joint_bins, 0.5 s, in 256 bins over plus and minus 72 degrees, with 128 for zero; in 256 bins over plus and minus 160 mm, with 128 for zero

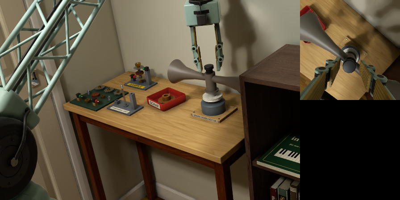R joints -16 58 63 0 58 164, 996 270 205, 0 0 -100, 52 -86 0, 55. Torso joints 221. Camera -179 -688 794, 60 68 -42, 68 -71 -17

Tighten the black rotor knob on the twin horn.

128 124 128 128 132 128 87 128
